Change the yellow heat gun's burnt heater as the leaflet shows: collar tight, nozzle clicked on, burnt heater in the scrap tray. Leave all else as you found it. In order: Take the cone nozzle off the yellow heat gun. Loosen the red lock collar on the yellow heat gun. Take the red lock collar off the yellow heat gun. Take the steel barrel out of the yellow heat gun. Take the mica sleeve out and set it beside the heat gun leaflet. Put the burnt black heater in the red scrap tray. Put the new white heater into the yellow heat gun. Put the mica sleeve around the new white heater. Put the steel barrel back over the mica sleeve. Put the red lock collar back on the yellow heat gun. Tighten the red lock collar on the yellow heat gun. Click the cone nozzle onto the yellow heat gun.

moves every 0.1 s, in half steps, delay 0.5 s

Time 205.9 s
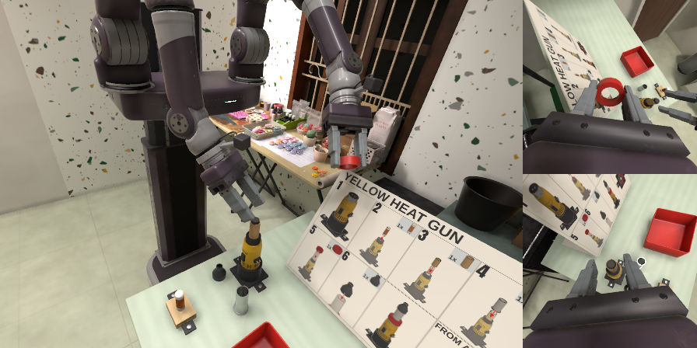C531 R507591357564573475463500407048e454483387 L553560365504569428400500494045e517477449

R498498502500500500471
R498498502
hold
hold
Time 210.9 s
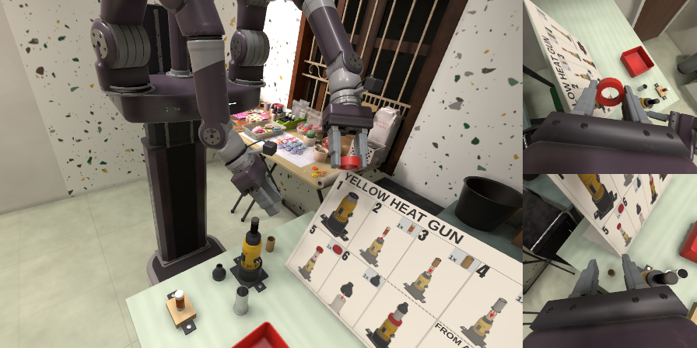C531 R520596375567573486479500402043e464491394 L553560364504569428400500494045e517478449

R466518456500510500500
R476536471500510500500
R486538486498510500500
R493524495
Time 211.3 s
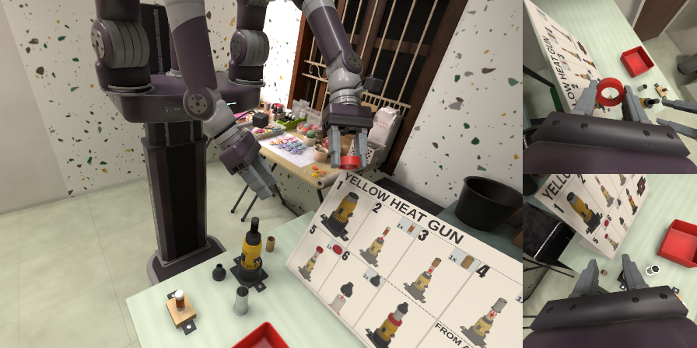C531 R512580365566573481472500404043e452474394 L553560365504569428400500494045e517478449

hold
hold
hold
R508522497
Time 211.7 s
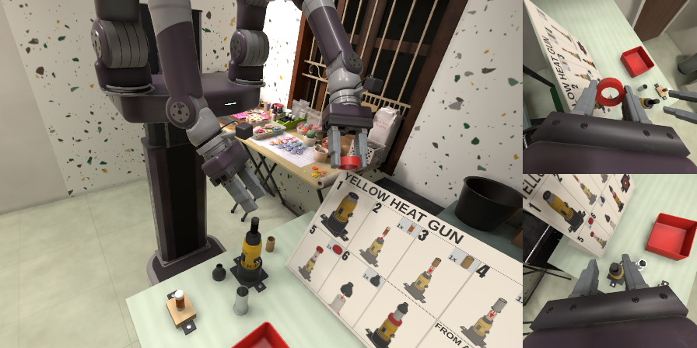C531 R507585358565573477466501406043e451477390 L553560364504569428400500494045e517478449

R515544494
R513552494
R506544497
R500526502500500500500
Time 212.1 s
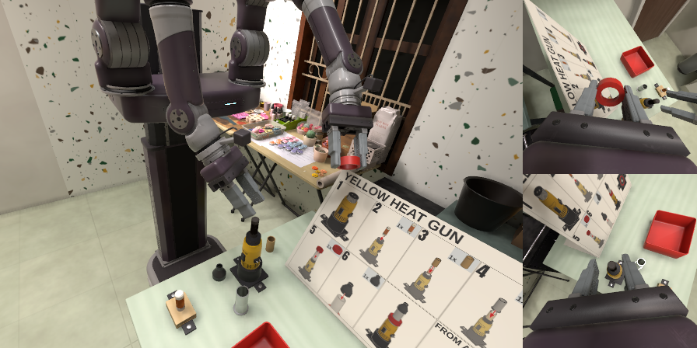C531 R506587357564572475464500407043e452480389 L553560364504569428400500494045e517478449

hold
hold
R498498502500500500460
R498500500500500500460
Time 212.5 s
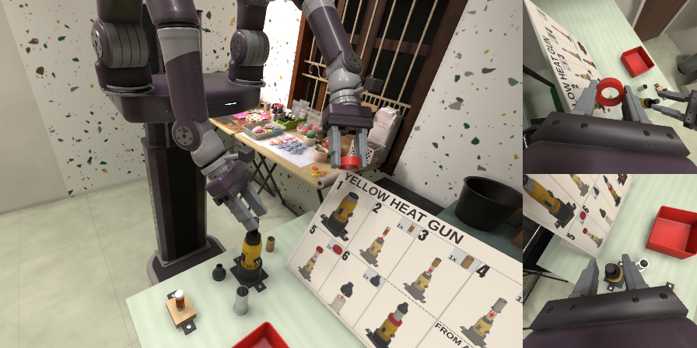C531 R509596356564573475464500407043e456487386 L553560364504569428400500494045e517478449

R498500500500500500471
hold
hold
hold
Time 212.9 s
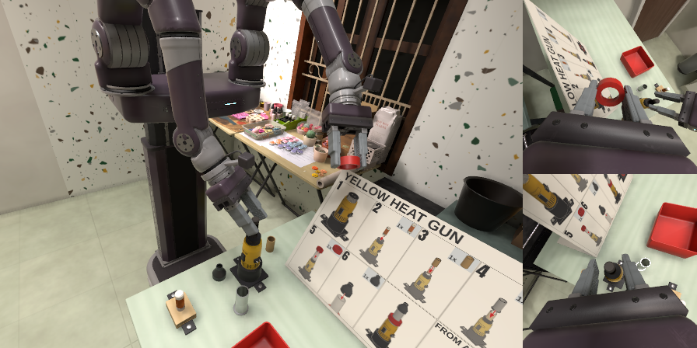C531 R509598356564573475464500407042e457490385 L553560365504569428400500494045e517477449

R498480500
R500460498500502500500
R501456482500504500500
R501468462500506500500
R505482433500506498500
R506494410500508498500
